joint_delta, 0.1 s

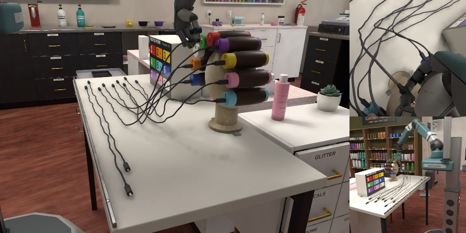R joints 24 44 85 37 -124, 612 -290 267, 26 -67 -70, 1 72 -69, 1, tips 17 34 106, 19 55 109, 7 45 62. Torso joints 787. Camera 254 -1036 370, 34 87 -36, 93 -36 2

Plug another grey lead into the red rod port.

R496518468513497499t502520487i505477480m500500500
